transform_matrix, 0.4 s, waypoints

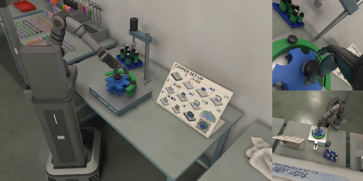R -4 -419 171, 0 0 -100, 50 -87 0, 81, tips 11 -12 103, 20 84 105, 5 83 105. Base. Camera -1281 -449 1082, 77 -5 -63, -5 -100 1
matrix: 0.866 0.499 0.002 -0.004 0.499 -0.866 0.001 -0.419 0.002 0.000 -1.000 0.171; gripper: 0.081; thumb: 0.011 -0.012 0.103; index: 0.020 0.084 0.105; middle: 0.005 0.083 0.105
base: 0.000 0.000 0.000

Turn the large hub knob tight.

matrix: 0.867 0.498 0.002 -0.006 0.498 -0.867 0.002 -0.415 0.003 -0.001 -1.000 0.172; gripper: 0.063; thumb: 0.013 0.006 0.106; index: 0.019 0.078 0.107; middle: 0.005 0.077 0.105
